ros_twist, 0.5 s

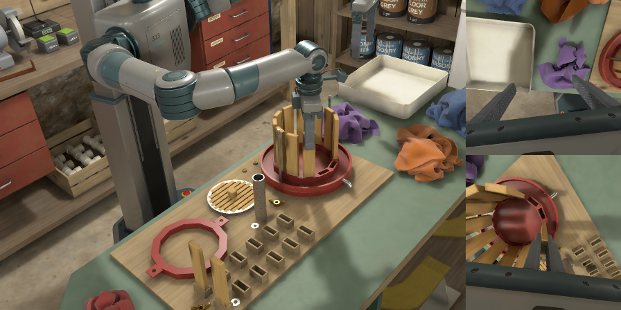R 679 -128 166, 0 0 -100, 51 -86 0, 11. L 666 340 257, 0 0 -100, 0 -100 0, 128. Base. Camera 1143 -1193 967, -46 68 -58, 86 51 -9

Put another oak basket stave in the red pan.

right_twist: {linear: {x: 0.000, y: -0.001, z: 0.010}, angular: {x: 0.00, y: 0.00, z: 0.00}}
right_gripper: {position: 0.034}
left_twist: {linear: {x: 0.000, y: 0.000, z: 0.000}, angular: {x: 0.00, y: 0.00, z: 0.00}}
left_gripper: {position: 0.128}
cmd_vel: {linear: {x: 0.000, y: 0.000}, angular: {z: 0.000}}
